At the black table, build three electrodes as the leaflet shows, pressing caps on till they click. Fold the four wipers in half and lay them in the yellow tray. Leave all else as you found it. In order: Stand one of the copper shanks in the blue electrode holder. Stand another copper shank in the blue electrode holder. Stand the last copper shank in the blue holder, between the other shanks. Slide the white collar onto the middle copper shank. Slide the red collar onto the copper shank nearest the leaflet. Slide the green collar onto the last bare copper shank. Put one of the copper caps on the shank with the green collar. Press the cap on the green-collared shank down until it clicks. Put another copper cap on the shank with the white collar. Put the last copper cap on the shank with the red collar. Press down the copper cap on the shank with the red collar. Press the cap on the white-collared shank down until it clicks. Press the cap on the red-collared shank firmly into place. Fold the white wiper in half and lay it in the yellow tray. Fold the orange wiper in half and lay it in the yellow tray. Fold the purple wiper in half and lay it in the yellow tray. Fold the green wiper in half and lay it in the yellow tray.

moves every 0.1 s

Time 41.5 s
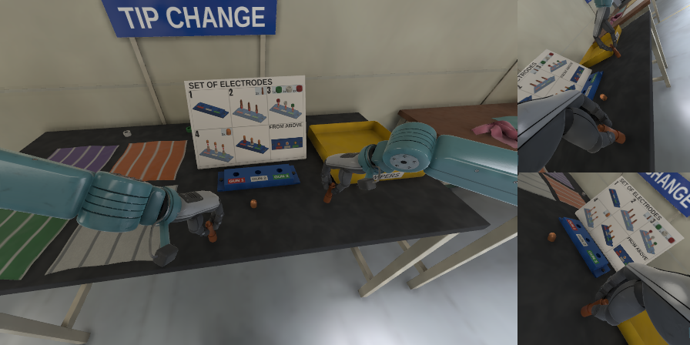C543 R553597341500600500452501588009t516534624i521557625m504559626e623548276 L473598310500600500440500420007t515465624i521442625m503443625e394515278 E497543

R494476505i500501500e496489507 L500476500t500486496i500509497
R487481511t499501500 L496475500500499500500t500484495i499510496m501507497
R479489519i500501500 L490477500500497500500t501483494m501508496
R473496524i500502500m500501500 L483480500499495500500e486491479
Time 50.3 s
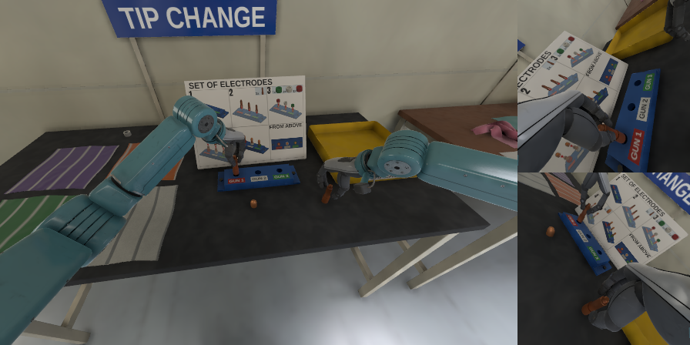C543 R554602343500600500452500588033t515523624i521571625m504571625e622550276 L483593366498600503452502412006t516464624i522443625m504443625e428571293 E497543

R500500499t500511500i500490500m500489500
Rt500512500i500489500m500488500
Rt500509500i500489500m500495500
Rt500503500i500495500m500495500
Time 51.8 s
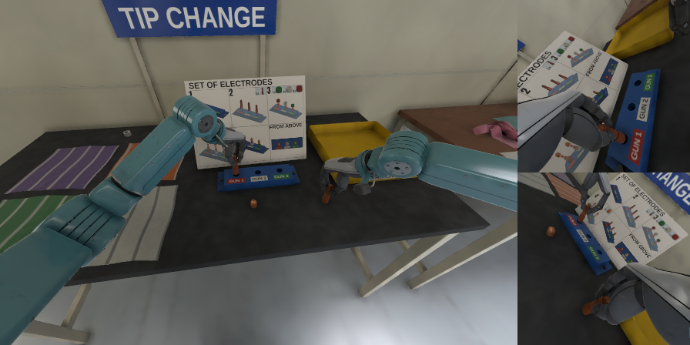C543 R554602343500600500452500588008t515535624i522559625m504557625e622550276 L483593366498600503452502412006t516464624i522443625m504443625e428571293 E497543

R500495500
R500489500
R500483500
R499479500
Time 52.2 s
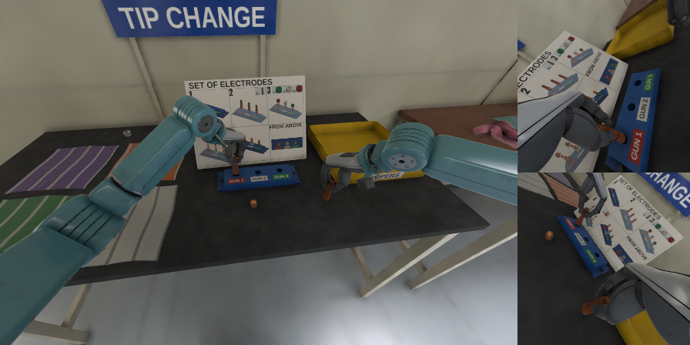C543 R554597343500600500452500588008t515535624i522559625m504557625e623548276 L483593366498600503452502412006t516464624i522443625m504443625e428571293 E497543

R498477501t502513496i499491498m500496498
R495477504t502514495i499490497m500495497
R488483510t502516494i499489496m501494497
R481490516
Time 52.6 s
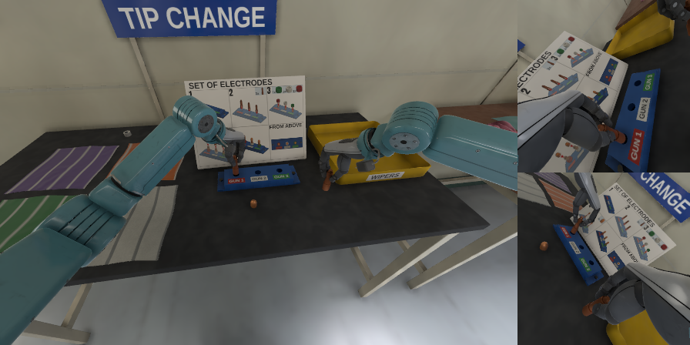C543 R550589346500600500452500588007t515536624i522558625m504557625e621546279 L483593366498600503452502412006t516464624i522443625m504443625e428571293 E497543

R476495520t502517495i499489496
R474497522t502516494e477498524
R473499522e474497524
R472500522
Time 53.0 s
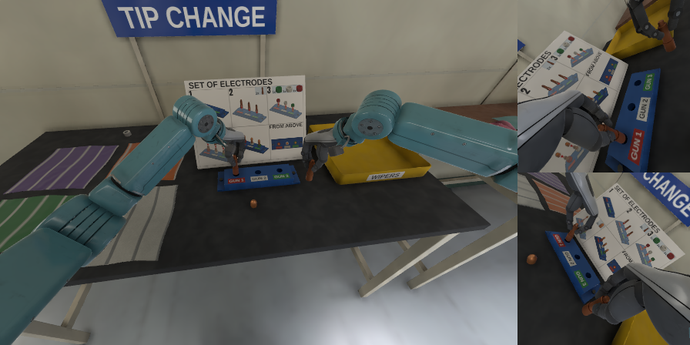C543 R539588355500600500452501588007t516536624i522559625m504557625e611545289 L483593366498600503452502412006t516464624i522443625m504443625e428571293 E497543

R472499522
R473500522
R473499522
R473499522
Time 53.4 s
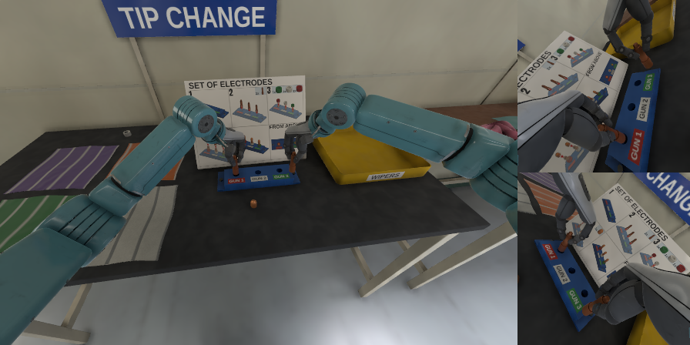C543 R527588364500600499452501588007t516536624i522559625m504557625e598546298 L483593366497600503452502412006t516464624i522443625m504443625e428571293 E497543

R476500519
R480501516
R488505511
R494510505
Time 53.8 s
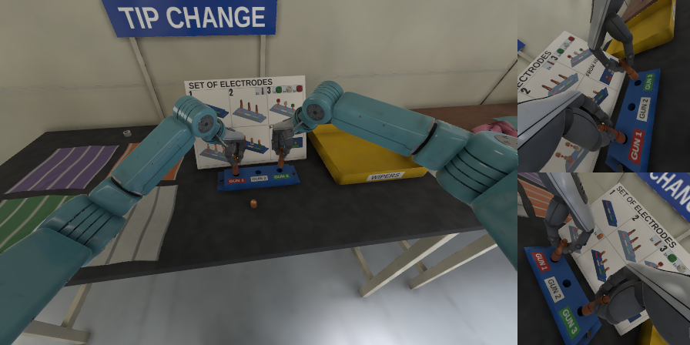C543 R520590370500600500452500588007t516536624i522559625m504557625e588546302 L483593366498600503452502412006t516464624i522443625m504443625e428571293 E497543

R498512501
R500509500
R500504500
hold
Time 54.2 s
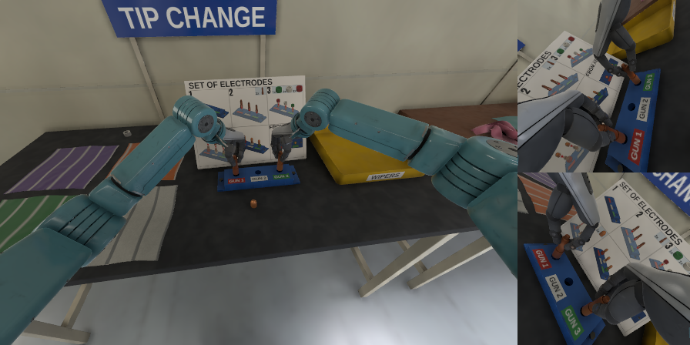C543 R519593371500600500452500588007t516536624i522559625m504557625e587548302 L483593366498600503452502412006t516464624i522443625m504443625e428571293 E497543

R500500500
Lt499484494
hold
R500501499501500500500 L499500500500500499500
R501502499502500501500 L499501500500500498500
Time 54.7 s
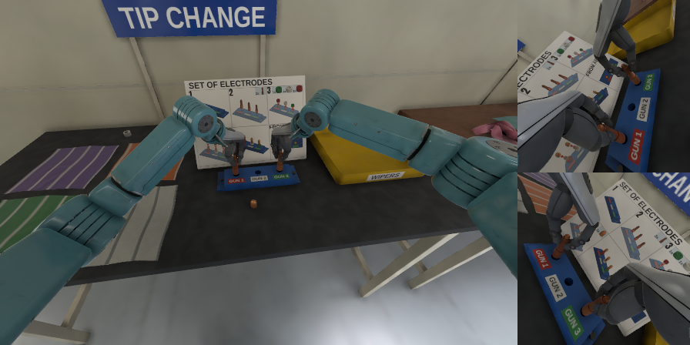C543 R519593371500600500452500588007t516536624i522559625m504557625e587548302 L483593366498600503452502412006t515464624i522443625m504443625e427571293 E497543

R501503499502500502500 L499502499500500498500
R501503499502500502500 L500502499500500498500
hold
hold
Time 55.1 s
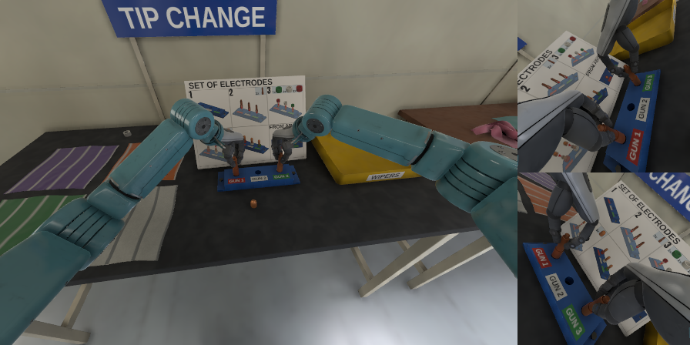C543 R520594370498600503452496588007t516536624i522559625m504557625e589550301 L483594365501600503452503412006t515464624i522443625m504443625e427573292 E497543

hold
hold
Ri498488495
hold
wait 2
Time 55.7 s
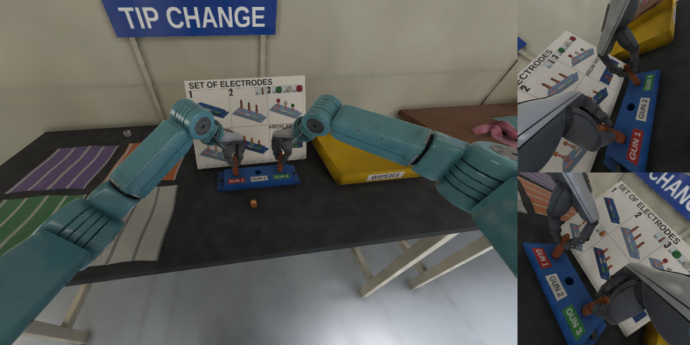C543 R520594370498600503452496588007t516536624i521559625m504557625e589550301 L483594365501600503452503412006t515464624i522443625m504443625e427573292 E497543

R500499500501500500500 L500500500
R500500500
R500501500 L500501500
R500502500 L500502499
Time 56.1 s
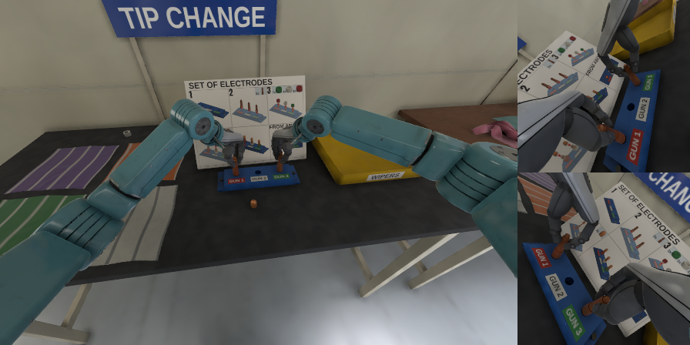C543 R520595370498600504452495587007t516536624i521559625m504557625e589550301 L483594365501600503452503412006t515464624i522443625m504443625e427573292 E497543

R500502500 L500503499
R500502500 L500502500
R500502500 L500502500
R500503500 L500502500
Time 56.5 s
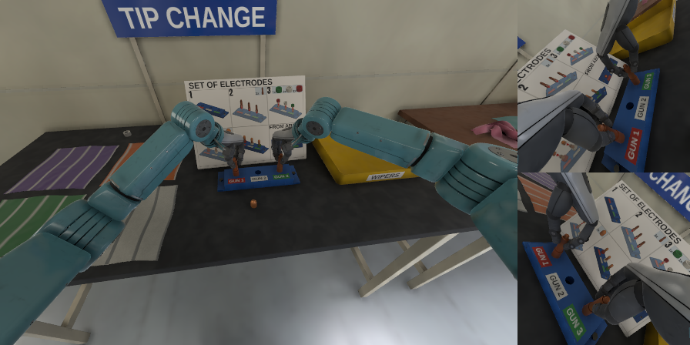C543 R520595371498600504452495587007t516536624i521559625m504557625e589550301 L483595365501600503452503412006t515464624i522443625m504443625e427573291 E497543

hold
hold
hold
R500501499 L500502500
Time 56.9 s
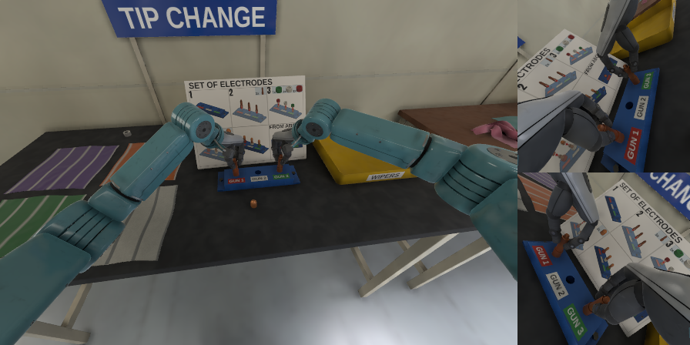C543 R520596371498600504452495587007t516536624i521559625m504557625e589551301 L483596365501600503452503412006t515464624i522443625m504443625e427573291 E497543

R500503499e501498500 L500504500
R500505500 L500505500
R500505500 L500505500
R500505500 L500505500
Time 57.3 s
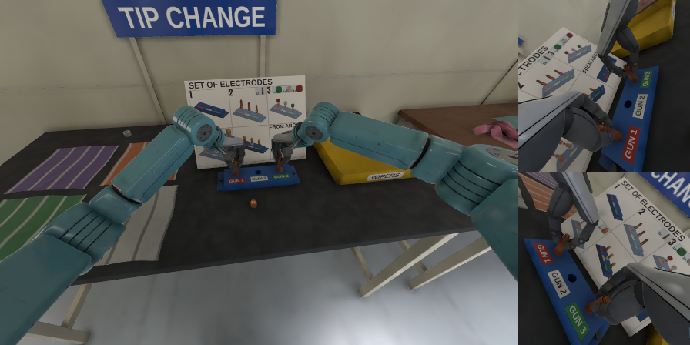C543 R520598370498600504452496587007t516536624i521559625m504557625e589551301 L483598365501600503452503412006t515464624i522443625m504443625e427574291 E497543

R500504500500500501500 L500504500
R500504500 L500504500
R500503500 L500503500
R500502500 L500502500
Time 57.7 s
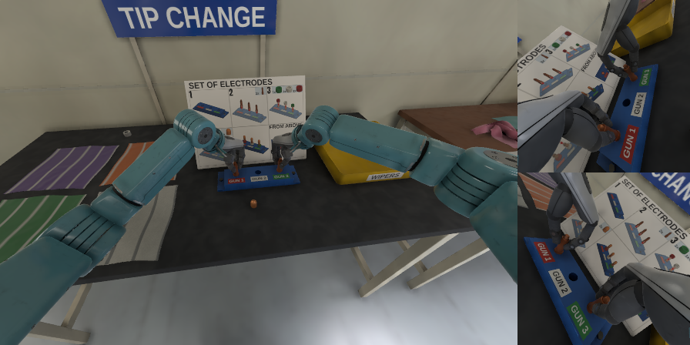C543 R520600371497600504452495587007t516536624i521559625m504557625e589552301 L483600365501600503452503412006t515464624i522443625m504443625e427575291 E497543

R500502499 L500502500
hold
R500502500
hold
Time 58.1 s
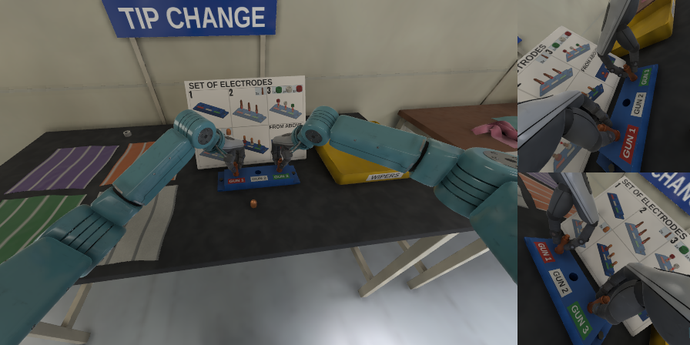C543 R520600371497600504452495587007t516536624i521559625m504557625e589552301 L483600366501600503452503412006t515464624i522443625m504443625e427575291 E497543

hold
L500502500
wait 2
Rt500508498i500494498m500497499 Lt500492497i499505498m501504498
R500501500t500501500i500499500m500499500 L499501500t501500500i500500501m500501500
R500500500t500499500i500501500m500501500 Lt500501500i500499500m500499500
Rt500499500i500502500m500502500 L500501500t500501500i500498500m500498500
Rt500498500i500502500m500503500 Lt499502500i500498499m500498500
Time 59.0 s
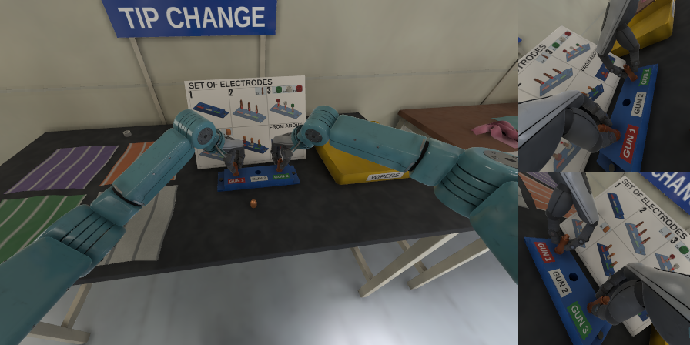C543 R520600370497600504452495587011t516534624i522561625m504559625e589552301 L483600365501600503452503412010t516466624i522441625m504441626e427575291 E497543

Rt500498500i500503500m500503500 L500500500t500502500i500497500m500497500
Rt500491500i499509500m500511500 Lt500509500i500491500m500490500
Rt500489500i500510500m500512500 Lt500511500i500488500m500487499
Ri500508500 Li499490500m500490500
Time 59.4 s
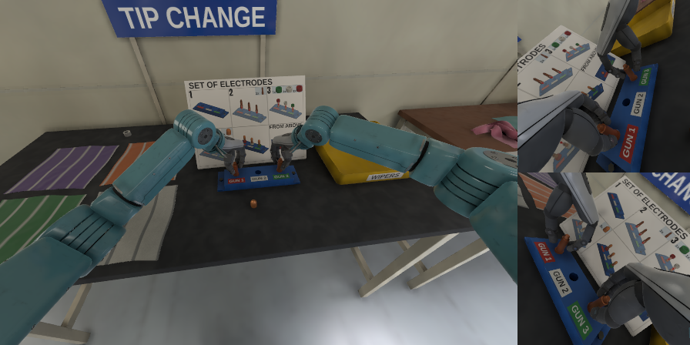C543 R519600370497600504452495587026t515527624i521568625m504568625e589552301 L483600365501600503452503412025t515473624i522433625m504432625e427575290 E497543

Rm500504500
hold
L500499500
R500495500 L500494500
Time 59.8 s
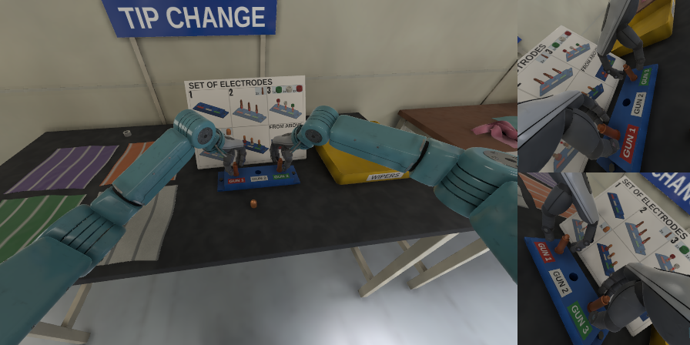C543 R520600370497600504452495587035t515522624i521572625m504572625e589552301 L483600365501600503452503412035t515478624i521428625m504428625e427575291 E497543

R500489500 L500487500
R500483500 L500480500
R500479500 L500475499
R501475500 L498470499
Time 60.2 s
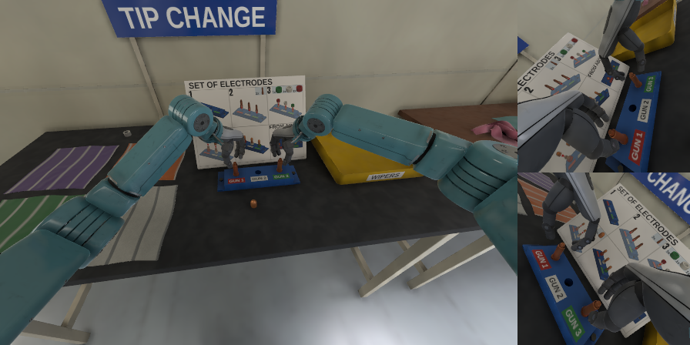C543 R519592370497600504452495587035t515522624i521572625m504572625e590549301 L483590365501600503452503412035t515478624i521428625m504428625e427572292 E497543

R502472499 L494469498
R506472494500501499500 L484472495500497500500
R509473489499503499500e511484496 L473477491499494500500
R514478483499504499500e517485493 L465482488499493500500
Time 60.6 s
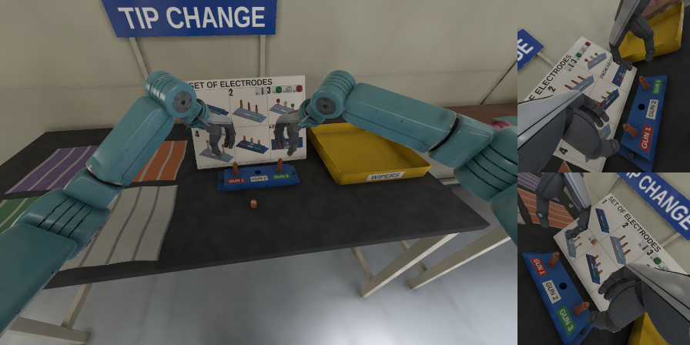C543 R522582368498600504453496588035t515522624i521572625m504572625e592543301 L476580363501600503456503410036t515478624i521428625m504428625e422567293 E497543

R519481479498504500500 L462484487499493500500
R521483477498505500500 L461485487498493501500
R521483478498505499500 L462485488498492501500
R519485479498504499500 L465486489499493500500
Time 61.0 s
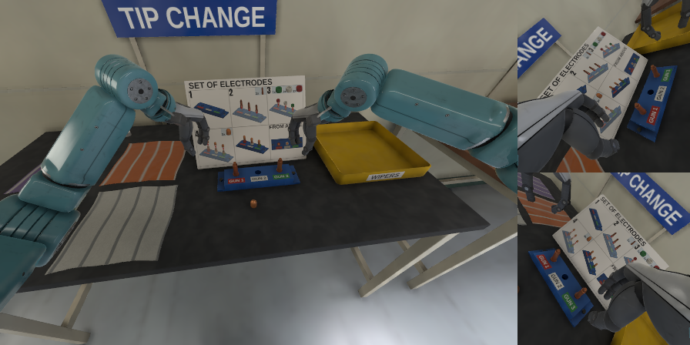C543 R531573358499600502460498592035t515522624i521572625m504572625e601539296 L458573357500600502468502405036t515478624i521428625m504428625e412566290 E497543

R517487482498504499500 L469488490499494500500
R514489485498504499500 L475490491499495500500e483493493
R512491488 L479492493499496500500
R509493491499502500500 L484494495499497500500
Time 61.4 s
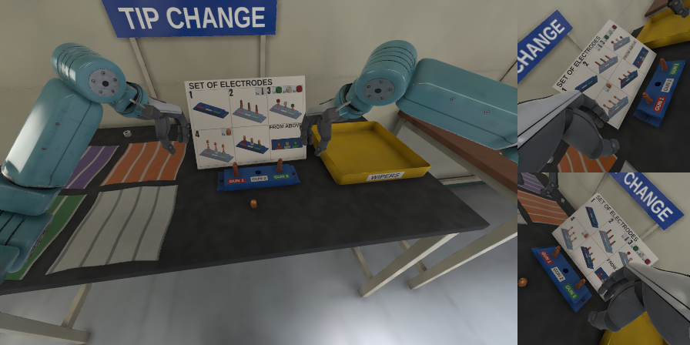C543 R537569351500600500465500594035t515522624i521572625m504572625e607537292 L448569354500600501474501403036t515478624i521428625m504428625e404565286 E497543

R506496493 L489496497499498500500
R503498497 L495498498
R501499499 L498499499
hold
hold
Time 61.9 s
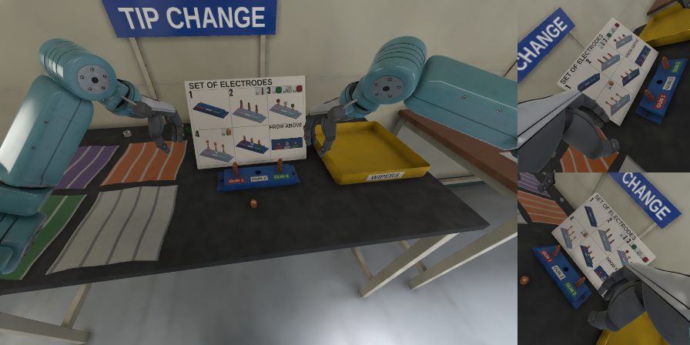C543 R538568350500600500465500594035t515522624i521572625m504572625e609537291 L446568353500600500475500403036t515478624i521428625m504428625e403564285 E497543

E500502
E502519
E505547
E508575
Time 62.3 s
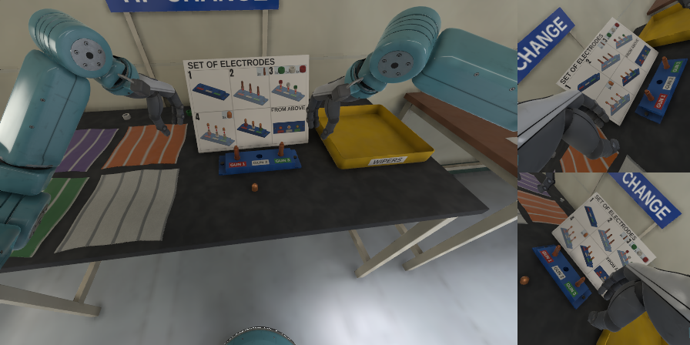C549 R540566351500600500467500594035t515522624i521572625m504572625e609534291 L447566355500600500474500403036t515478624i521428625m504428625e403562288 E498550

E510588
E509579
E506552
hold
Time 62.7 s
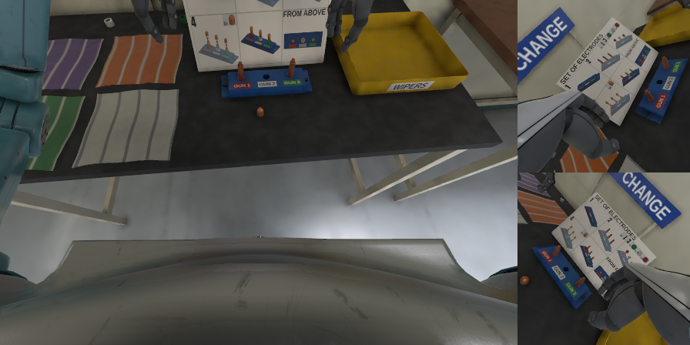C567 R544561354500600500470500595035t515522624i521572625m504572625e612530292 L452561361500600500470500405036t515478624i521428625m504428625e406557296 E500567

hold
hold
hold
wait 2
L493500499500499500500
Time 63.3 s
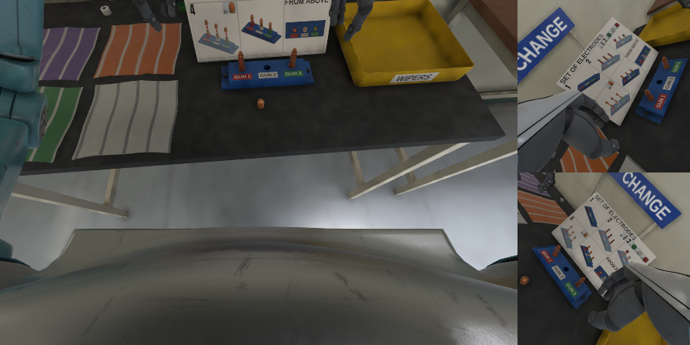C569 R545561355500600500471500596035t515522624i521572625m504572625e612529292 L452561362500600500470500405036t515478624i521428625m504428625e406557297 E500569

L486501498500498500500
L479501496500496500500
L474501495500496500500
L468502494500495500500
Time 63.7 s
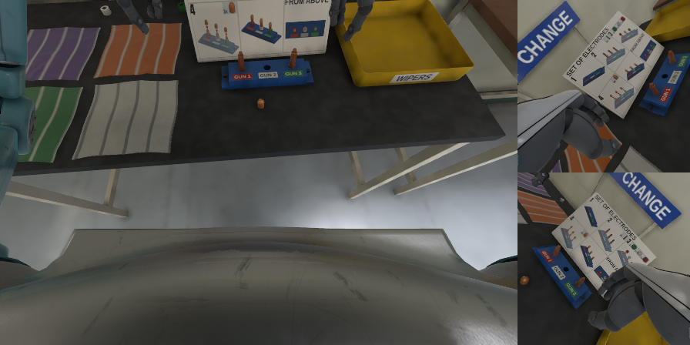C569 R545561355500600500471500596035t515522624i521572625m504572625e612529292 L444561361500600500474500403036t515478624i521428625m504428625e401557294 E500569

L463502494500494500500
L459502493500494500500
L456502492500493501500
L455502491500493501500
